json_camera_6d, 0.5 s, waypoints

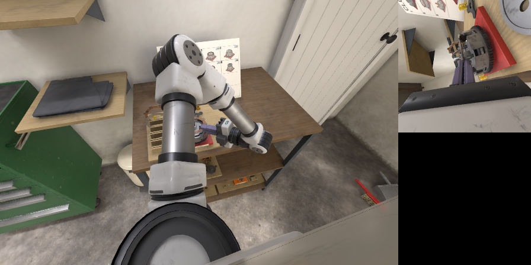R 21 -18 647, -83 -22 51, 22 72 66, 2. Camera 581, 0 -64 -77
{"arm": {"position": [0.021, -0.018, 0.647], "rotation": [0.510, -0.663, 0.548, 0.219, 0.717, 0.662], "gripper": 0.002}}

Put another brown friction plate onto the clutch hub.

{"arm": {"position": [0.021, -0.014, 0.652], "rotation": [0.511, -0.664, 0.546, 0.223, 0.716, 0.662], "gripper": 0.012}}
